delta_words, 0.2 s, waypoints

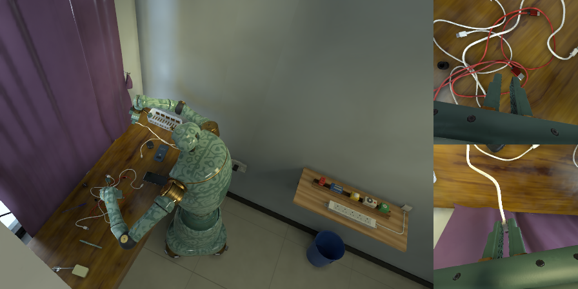R -351 1631 1368, -28 96 2, -8 0 -100, 10. L -408 1793 908, -4 90 43, 99 -1 10, 15. Base. Camera 2120, 10 80 60, 99 -12 0

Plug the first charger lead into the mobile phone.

R left 7 up 52 away 28 ccw 2 close 5 L near 1 tipaway 0 B500500500
